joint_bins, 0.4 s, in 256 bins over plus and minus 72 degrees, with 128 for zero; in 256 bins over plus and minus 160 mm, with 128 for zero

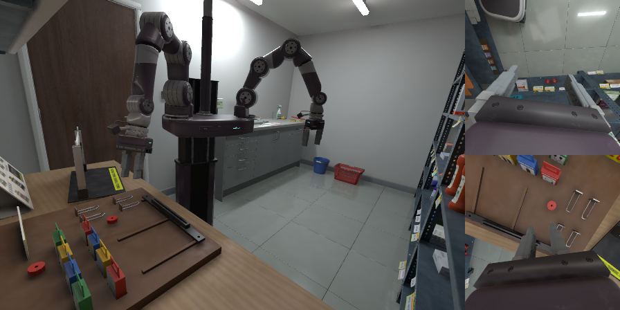R joints 45 0 61 104 16 -1 161, 289 -422 173, 20 -21 -96, -67 -74 2, 30. L joints 43 20 25 104 0 30 -43, 322 433 226, 0 0 -100, 0 100 0, 94. Torso joints 867. Base. Camera 980 -508 438, -79 54 -28, 55 83 7

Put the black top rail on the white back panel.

106 180 78 140 138 128 90 81 128 126 132 126 128 129 128 255 128 128 128 128
